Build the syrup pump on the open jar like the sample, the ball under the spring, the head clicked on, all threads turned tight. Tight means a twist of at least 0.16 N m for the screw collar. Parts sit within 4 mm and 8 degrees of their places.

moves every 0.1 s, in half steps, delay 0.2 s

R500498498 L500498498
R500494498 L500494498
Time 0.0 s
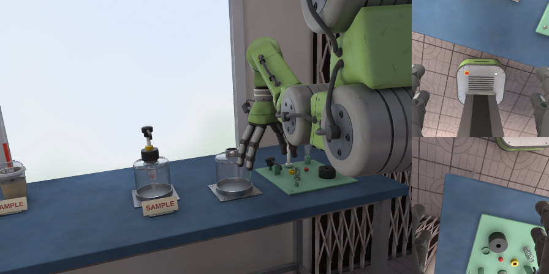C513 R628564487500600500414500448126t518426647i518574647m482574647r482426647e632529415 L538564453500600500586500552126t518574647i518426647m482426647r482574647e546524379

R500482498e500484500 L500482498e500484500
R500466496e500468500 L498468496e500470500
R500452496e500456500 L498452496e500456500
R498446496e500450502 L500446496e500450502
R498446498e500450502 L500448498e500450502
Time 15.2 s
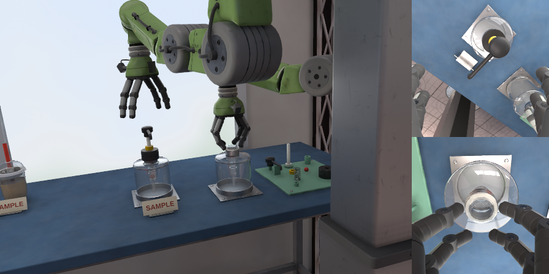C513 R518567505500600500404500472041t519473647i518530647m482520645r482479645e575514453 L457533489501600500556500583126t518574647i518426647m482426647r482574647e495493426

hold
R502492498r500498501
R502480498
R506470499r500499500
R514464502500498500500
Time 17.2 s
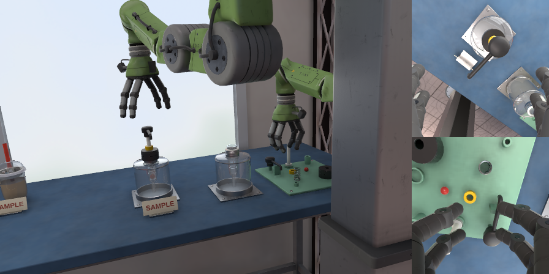C513 R567578525500600499411499455039t519473647i518528647m482527646r482473646e597521454 L457533489501600500556500583126t518574647i518426647m482426647r482574647e495493426

R547526517502496500500
R536518512502496500500
R526514508
R515506504
R508502501
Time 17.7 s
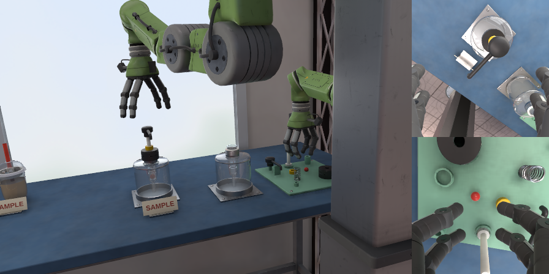C513 R582587531500600500413500450039t519473647i518528647m482527646r482473646e602523456 L457533489501600500556500583126t518574647i518426647m482426647r482574647e495493426

hold
hold
hold
R500510498t500505500i500495500m500496500r500505500
R498522498
R498532498t500505500i500495500
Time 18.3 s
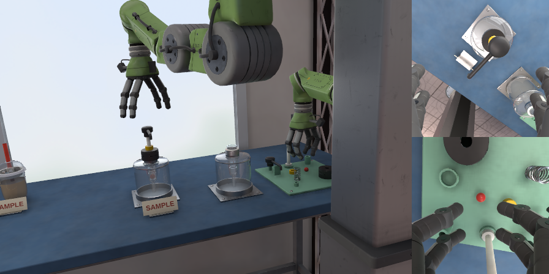C513 R583588532500600500413500450039t519473647i518528647m482527646r482473646e602523456 L457533489501600500556500583126t518574647i518426647m482426647r482574647e495493426

R500534500500498500500t500501500i500498499
R502532500t500506498i500491497m500492498r500508498
R502530498t500501500i500499500m500499500r500501500
R502526498t500505498i500493498m500493498r500507498
R502518498t500498501i500502501m500502501r500498501
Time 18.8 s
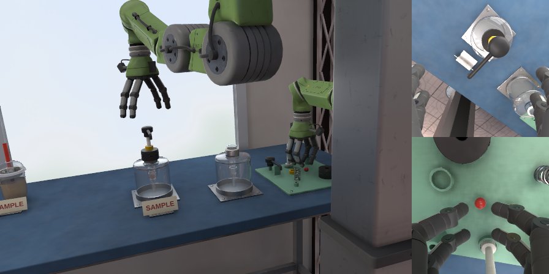C513 R583595532500600500414500449026t519479646i518521646m482522646r482479646e602524457 L457533489501600500556500583126t518574647i518426647m482426647r482574647e495493426

R502510498i500502501
hold
hold
R500498498
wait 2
Rt500505500i500496500m500496500r500505500
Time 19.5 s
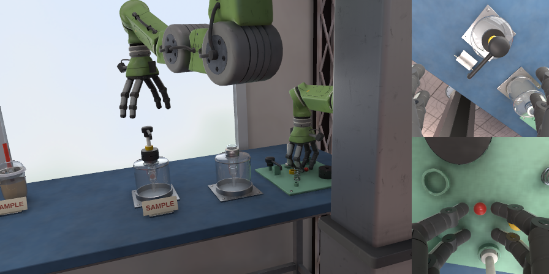C513 R583600532500600500414500449025t519479647i518520646m482521646r482479646e602525457 L457533489501600500556500583126t518574647i518426647m482426647r482574647e495493426

hold
Rt500505500i500496500
Rt500505500i500496500m500496500r500505500
Rt500505500i500496500m500496500r500505500
Rt500505500i500496500r500505500
Rt500499500i500501500m500496500r500505500
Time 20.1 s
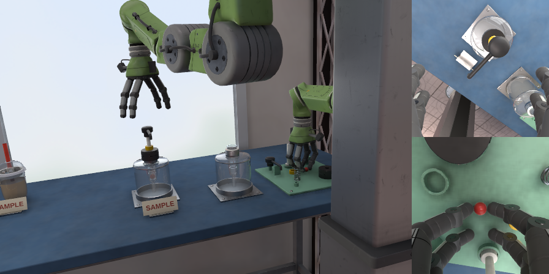C513 R582600532500600500414500449016t519485647i518516646m482517646r482484646e602525458 L457533489501600500556500583126t518574647i518426647m482426647r482574647e495493426

Rm500496500r500505500
Ri500500499m500496500r500505500
Rm500496501r500505500
Rm500496501
Rm500495500
